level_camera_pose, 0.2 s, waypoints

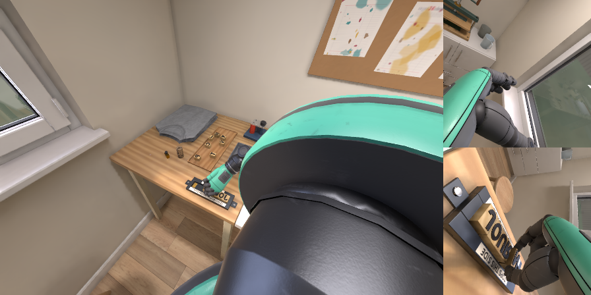R -39 573 365, -56 78 29, -45 1 -89, 14, tips 15 27 124, 15 67 125, 7 45 63, -10 43 56, -22 42 51. L -533 -18 -235, -89 24 38, 36 -14 92, 96, tips 15 12 123, 21 -106 124, 4 -106 125, -13 -107 122, -28 -104 102. Base. Head -52 42. Camera 607, 2 68 73, 100 -3 0
R490643341444578529455501411014t500500500i500500500m500500500r500500500l500500500 L367496191411524538536486592096t500500500i500500500m500500500r500500500l500500500 B500500500 E500500

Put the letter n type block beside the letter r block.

R491644341444578529455501411000t501511497i502489497l501499500
